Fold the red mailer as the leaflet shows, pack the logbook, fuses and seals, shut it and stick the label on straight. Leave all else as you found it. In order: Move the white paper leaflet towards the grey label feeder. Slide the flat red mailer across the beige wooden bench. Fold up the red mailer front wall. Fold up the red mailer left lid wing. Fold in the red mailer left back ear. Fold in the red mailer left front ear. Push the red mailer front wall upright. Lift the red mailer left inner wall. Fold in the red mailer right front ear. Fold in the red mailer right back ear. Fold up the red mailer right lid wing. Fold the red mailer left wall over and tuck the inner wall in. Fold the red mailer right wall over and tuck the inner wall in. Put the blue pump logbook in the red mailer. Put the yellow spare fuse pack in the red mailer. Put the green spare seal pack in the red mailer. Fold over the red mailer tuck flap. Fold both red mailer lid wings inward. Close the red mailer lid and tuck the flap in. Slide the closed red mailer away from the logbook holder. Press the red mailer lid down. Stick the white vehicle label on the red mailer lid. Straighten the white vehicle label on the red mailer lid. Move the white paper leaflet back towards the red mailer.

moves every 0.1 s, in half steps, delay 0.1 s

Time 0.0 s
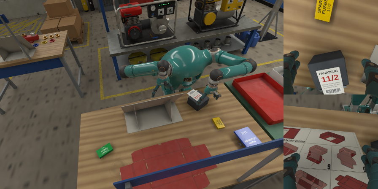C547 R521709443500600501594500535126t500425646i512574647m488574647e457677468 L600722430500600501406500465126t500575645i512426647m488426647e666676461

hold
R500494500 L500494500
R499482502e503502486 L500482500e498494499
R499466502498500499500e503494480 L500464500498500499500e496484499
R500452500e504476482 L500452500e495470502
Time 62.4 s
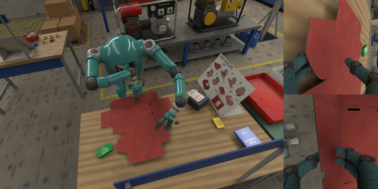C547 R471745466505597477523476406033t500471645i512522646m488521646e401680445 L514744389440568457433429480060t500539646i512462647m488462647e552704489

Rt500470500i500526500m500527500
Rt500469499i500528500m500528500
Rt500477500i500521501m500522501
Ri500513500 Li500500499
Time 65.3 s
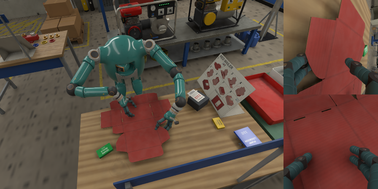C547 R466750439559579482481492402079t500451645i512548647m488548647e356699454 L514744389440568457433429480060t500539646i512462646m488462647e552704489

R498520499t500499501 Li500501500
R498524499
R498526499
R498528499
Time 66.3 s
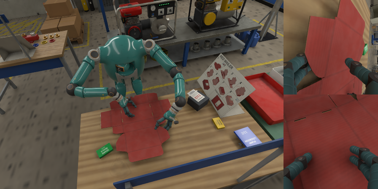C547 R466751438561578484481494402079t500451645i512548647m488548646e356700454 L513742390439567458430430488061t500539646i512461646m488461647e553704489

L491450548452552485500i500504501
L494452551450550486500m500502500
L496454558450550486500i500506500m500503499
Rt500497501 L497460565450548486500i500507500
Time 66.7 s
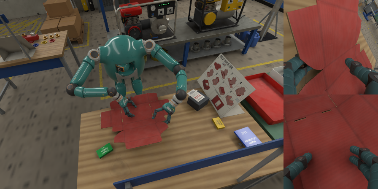C547 R466751438561578484481494402079t500451645i512548647m488548646e356700454 L510731401431560460427444540063t500539646i512458647m488460647e561706497

Rm500501500 L498466570451546488500i500508499m500504499
L496472573455544488500
R499530502 L496482575458542487500i500508500
L496494575459540489500i500507500
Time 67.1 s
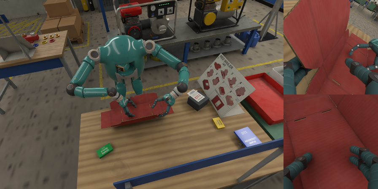C547 R466751438561578484481494402079t500451645i512548647m488548646e356700454 L510723416424554464443472578061t500539646i512461647m488462646e568708509

L495504577463536491500
L491512576470526493500i500505499
L489516571482518496500
Rt500496501m500500501 L488520568492510497500m500502500
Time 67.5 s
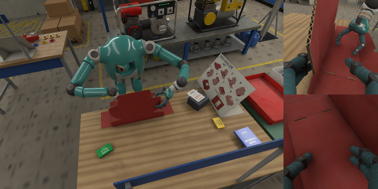C547 R466751439561578484482494402079t500452645i512548647m488548646e356700454 L508723433420550468463500593059t500539646i512464647m488462646e573712521

L488522562i500502500
L492516538i500501500
Rt500496501 L500504504i500497500
Rt500495501 L507490458504498501500i500496500
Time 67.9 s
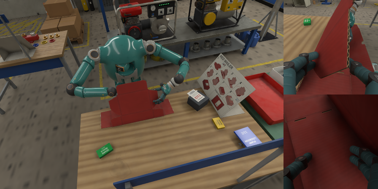C547 R466751439561578484481494402079t500452646i512548647m488548647e356700454 L506727445419550470467504594059t500539646i512467646m488460646e576713532

L515478418509492503500m500505500
L517480397521482506500i500497501
L514488394533470508500
L511502395543460511500i500499500
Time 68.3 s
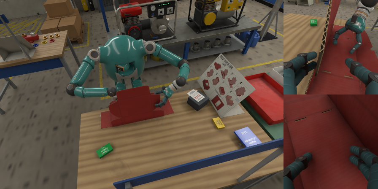C547 R466750439561578484481494402079t500452646i512548647m488548647e356700454 L508723432420551469462496592059t500539646i512463646m488463646e573711520

Rt500495500 L509512401548454514500
Rm500501500 L505520417546456513500
L507522434541462511500m500500501
L522518459530474507500m500499500
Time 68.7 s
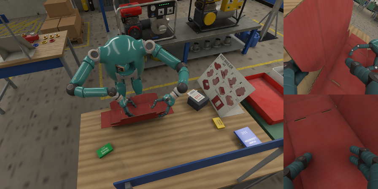C547 R466751438560578484481494402079t500451646i512548647m488547647e356700454 L510726410426556463437461567059t500539646i512462646m488464647e565707503

Rt500495501 L539510480518484504500m500498500
L566506499512488502500
L582504509508490501500
L559504509506494502500
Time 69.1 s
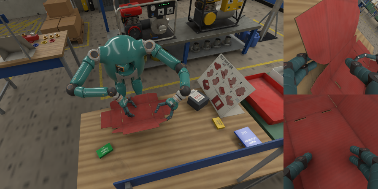C547 R466751438561578484481494402079t500451646i512548647m488548647e356700454 L518727407428558462431451554060t500539646i512462646m488463647e565705502

Rt500494500 L523504502
Rm500501500
hold
hold
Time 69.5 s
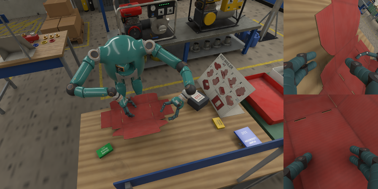C547 R466751438561578484481494402080t500451645i512548647m488547647e356700454 L525728408429559461430449551060t500539646i512462646m488462647e567704504

Rm500502500
L501502496
hold
Rm500502500
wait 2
L523536525498526489500
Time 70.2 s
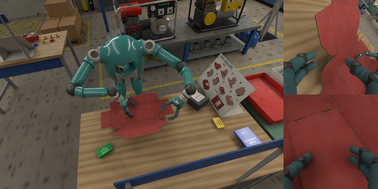C547 R466751438561578484481494402080t500451645i512548647m488548646e356700454 L525728408429559461430449551060t500539646i512462646m488462647e567704504

L539568551494552481500
L533570549494550483500
R499532502 L514552533496536488500
Rt500494501m500503500 L484536515498518493500
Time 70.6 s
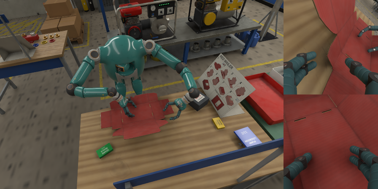C547 R466751438561578484481494402080t500451645i512548647m488548646e356700454 L531739417427565480444459571060t500539646i512462646m488462647e565705503

L460524500501506498500
L448514491
L448502489500502500500
L463494503492506497500
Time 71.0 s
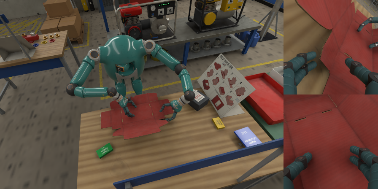C547 R466751438561578484482494402079t500451646i512548647m488548646e356700454 L522743418427567485447459575060t500539646i512462646m488462647e563707501

L480488520484514496500
Rt500493500 L485480541470524493500
L478472554461528490500
Rm500502501 L462470546470514489500
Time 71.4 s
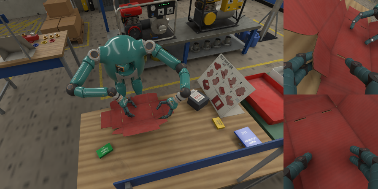C547 R466751438561578484481494402080t500451646i512548647m488548646e356700454 L517740424428567483456475586061t500539646i512460646m488462647e566708505

R499532502 L444472530483496489500i500503500
L427482512491486490500
L419492500493484491500i500503500
Rm500503500 L419508487493482491500
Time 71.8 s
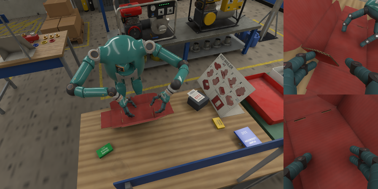C547 R466751438561578483481494402080t500451645i512548647m488548647e356700454 L504735429435571472452490587061t500539646i512460646m488462647e571707513

L426522475493482491500i500503500
L439536463495484492500
L455540460495486492500
L476528474498490495500
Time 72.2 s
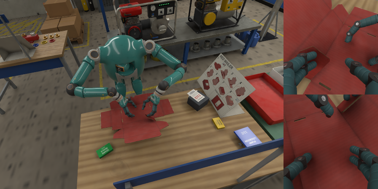C547 R466751438561578484481494402080t500451645i512548647m488548647e356700454 L489740423445574461441498581059t500539646i512463646m488462647e566709506

Rt500494501 L498506493500498500500i500499500
L533478521504510506500
L565458543507520511500
Rm500503500 L590462540508522514500m500499500
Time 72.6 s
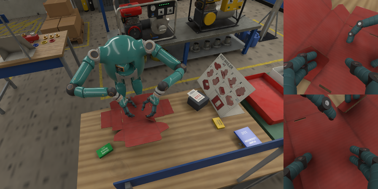C547 R466751438561578484481494402080t500451646i512548647m488548647e356700454 L492739425443573463442497582059t500539646i512463646m488462647e565710506

L602482529510524514500
L599500526505526510500
L588514533495528507500
L577526558487534501500
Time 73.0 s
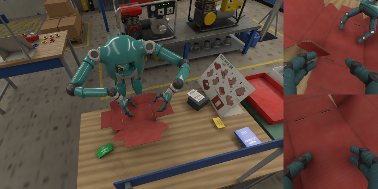C547 R466751438561578484481494402080t500451646i512548647m488548646e356700454 L512735433431569476459490590060t500539646i512463646m488462647e573706516

L567532584482536498500
L548534601486526497500
L529536607494512500500
Rt500493500 L513532592
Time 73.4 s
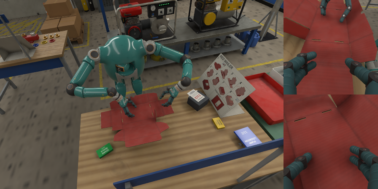C547 R466751438561578484481494402080t500451646i512548647m488548646e356700454 L524741452428567484478500598060t500539646i512462646m488462647e579706531

L502526569500502500500
Rm500503501 L484520543
Rt500494500 L469516521
L456508499
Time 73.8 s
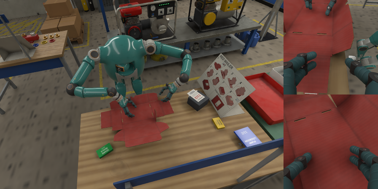C547 R466751438561578484481494402080t500451645i512548647m488548647e356700454 L521746466427567484479501598060t500539646i512462646m488462647e582704547

L449496481
Rm500503500 L455476460
L465462444500504500500
L462458437501512498500
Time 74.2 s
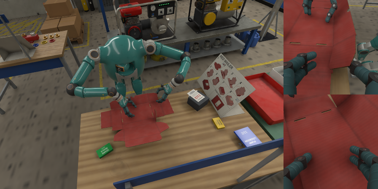C547 R466751438560578483481494402080t500451645i512548647m488548647e356700454 L513743460427567485480500598060t500539646i512462646m488462647e581706541

L448464438502520494500
L433476445501526492500
Rm500503500 L423490459501530492500
Rt500495501 L417504476500534494500
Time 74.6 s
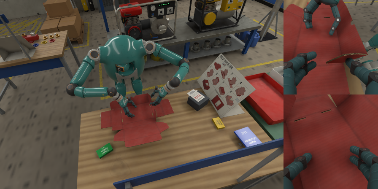C547 R466751438560578483481494402080t500451645i512548647m488548647e356700454 L500736449429570497496500600061t500540646i512462646m488462647e574708520

L418518491500532494500
L427530507498530493500
L442536517498526493500t500499499
L467526514500516496500
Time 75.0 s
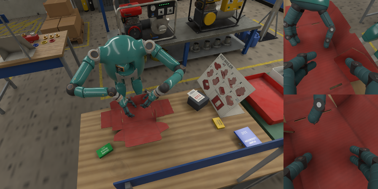C547 R466751438561578484481494402080t500451645i512548647m488549647e356700454 L484740449434574513520500598060t500539646i512462646m488462647e563711503

Rm500502500 L495508502500502500500
L531482486500486504500
L562466476502472507500
L583466484501466509500t500501501
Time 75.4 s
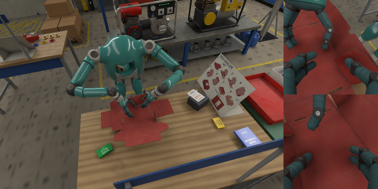C547 R466751438561578484481494402080t500451645i512548647m488549647e356700454 L485740448433573512518500598059t500538645i512462646m488462647e562712502

L588478498499468508500
L591490514500470506500
L592498523502474507500
Rm500501500 L594494524500484504500
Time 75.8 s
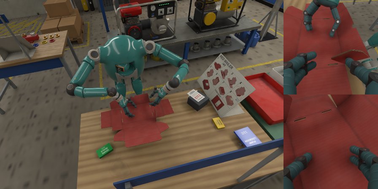C547 R466751438561578484481494402080t500451646i512548647m488549647e356700454 L506735450428569494492500600060t500539646i512462646m488462647e576707522

L587486519
L556488510
hold
L503502499
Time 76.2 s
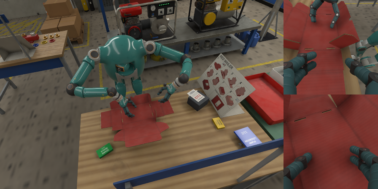C547 R466751438561578484481494402080t500451646i512548647m488549646e356700454 L518733453428569492489501599060t500539646i512462646m488462647e579703529

Rt500495500
R499528502t500501500i500496500m500496500 L503502499504496501500t500496500i500504500m500504500
R499510502t500511500i500488500m500488500 L516504504520476510500i500503500m500503500
R499486502i500488500 L529506509537454516500t500488498i500509499m500509499
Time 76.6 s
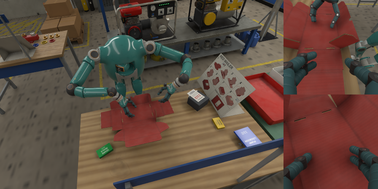C547 R466751439560578484481494402078t500452645i512546647m488548646e356700454 L519733453427568492486498599057t500537646i512464646m488463647e579703529

R500464500t500511500i500488500m500487500 L534504512546442521500t500497500i500502500m500502500
R501448503t500510500i500488500m500488500 L532504516547442522500t500490498i500508499m500508499
R499448515t500511500i500488500m500488500 L532504516546442521500t500503501i500498501m500499501
R494448528499500502500t500512500i500495500m500489500e496466494 L531506516546442519500m500499500e514462550
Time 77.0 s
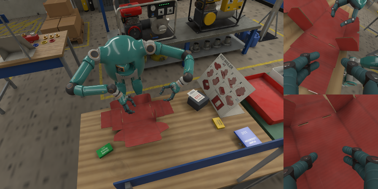C547 R466743439559579482481492402049t500465645i512530647m488533646e356696453 L526733456423561482451462579041t500528645i512470646m488470646e582700539

R489452541496498511500t500505500i500496500m500495500e506458489 L531506516546442521500e512456547
R485462552492496523500t500501500i500499500m500499500 L532506516547442522500
R482476560487494536500t500508497i500491498m500494498 L533504514547442522500m500499500
R480492565483494547500t500502500i500499500m500499500 L533504514546442521500
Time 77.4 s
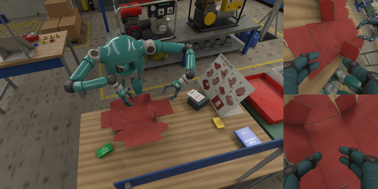C547 R463734448550584479484486402036t500473645i512525647m488525646e358688451 L533734459425558469434433534049t500533646i512467647m488468646e585691549

R480502565481494551500t500506499i500496499m500496499 L531506516546442521500
R478504564482492553500t500498501i500503501m500501501 L531510516546444519500
R478504564482492553500e621458483 L521530512541452517500
R480504565481492553500e634446494 L512550507531462514500
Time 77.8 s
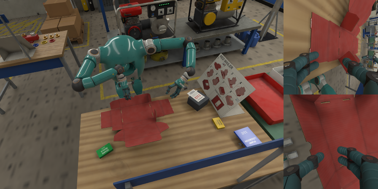C547 R457734462518593469499468405029t500477645i512522646m488523646e377681445 L539736461432560458441421482049t500534646i512467647m488467646e586678556

R480504565481492553500i500501500e641432510 L505540504518478509500
R482504561482494549500e635432522 L502516501
R486504538488496532500e585458519
Re531486509
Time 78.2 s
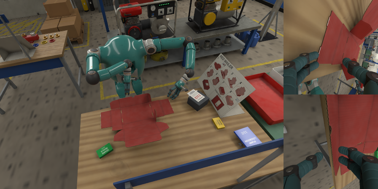C547 R452734474487588455518458411032t500475645i512524647m488524646e406667446 L541742462434561456449421465049t500534646i512467647m488467646e586678556

hold
R500500500
hold
hold
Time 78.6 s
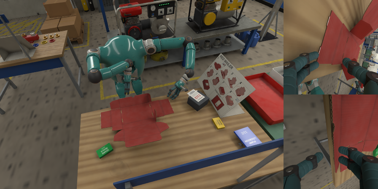C547 R451735475485588455519458411032t500475645i512524647m488524646e410665447 L540742462435562456449421466049t500534646i512467647m488467646e586678556

L501500503
hold
R502500501 L499500502
L499500502
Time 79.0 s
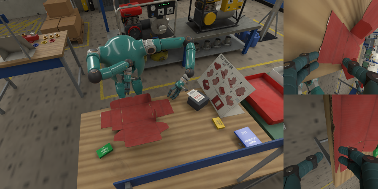C547 R451735475485588455519458411032t500475645i512524647m488524646e410665447 L541742462435562456449421466049t500534646i512467647m488467646e586678557

hold
hold
R505524476t500504500i500495500m500495500e494490500 L503506499
R510544455e491478501 L503512499
R511548447t500504500i500495500m500495500e491480501
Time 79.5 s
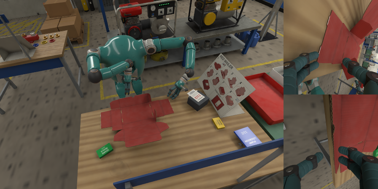C547 R452736473485588455519458411030t500476645i512523647m488523646e409665447 L541742462435562456449421466049t500534646i512467647m488467646e586678557

R510540455t500504500i500495500m500495500e494496500
R505524474t500504500i500495500m500495500
Rt500504500i500495500m500495500
Rt500504500i500495500m500495500
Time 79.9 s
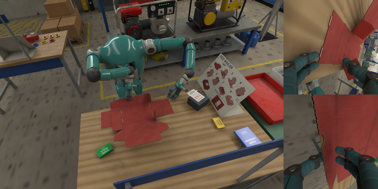C547 R454745464485588455519458411018t500481645i512517647m488516647e408663447 L541743462434562456449421466049t500534646i512467647m488467646e586679557

R500500500t500504500i500495500m500495500
Rt500504500i500495500m500495500
Rt500504500i500495500m500495500
Rt500504500i500495500m500495500
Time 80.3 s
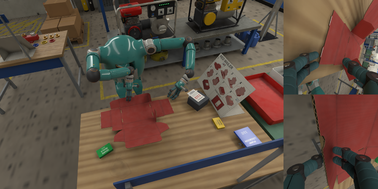C547 R454745464485588455519458411006t500487645i512510647m488510647e408663447 L541743462435562456449421466049t500534646i512467647m488467646e586679557

Rt500504500i500495500m500495500
Rt500504498i500496498m500497498
Rt500513494i500490495m500491495
Rt500521488i500484491m500485492
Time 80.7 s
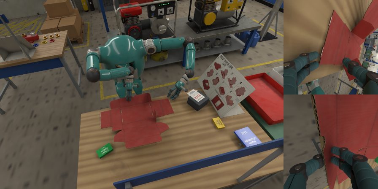C547 R454745464485588455519458411002t500488646i512508647m488506647e408663447 L541743462435562456449421466049t500534646i512467647m488467646e586679557

Rt500522488i500482491m500485492
Ri500482491m500484492
hold
R501494498504502501500
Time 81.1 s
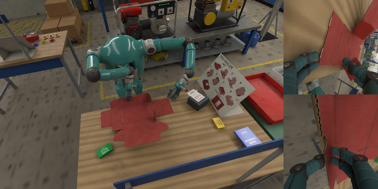C547 R454745464485588455519458411000t500491644i512507646m488505645e408663447 L541743462435562456449421466049t500534646i512467647m488467646e586679557

R501476492516502504500
R501460485524500505500
R502454482526500505500
R502454482528500506500 L493502495
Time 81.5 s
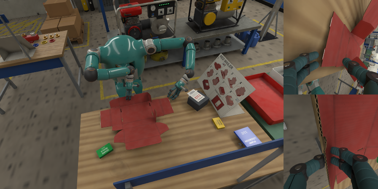C547 R454740463483591463519467408000t500491644i512506646m488505645e403660447 L541743462435562456449421466049t500534646i512467647m488467646e586679557

R504456482528500506500 L474504484
R504470484526500503500 L458504476
R502508484525500503500 L451502471500498500500
R502538482526500505500 L458502476
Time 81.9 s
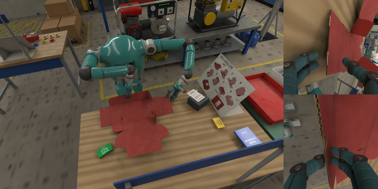C547 R455732459479596482520486403000t500491644i512506646m488505645e397658447 L536744459434562456449421466049t500534646i512467647m488467646e586682554

R505546474533500508500 L477500487
R506534472534498506500 L493500495
R504518484
R501504496504500501500
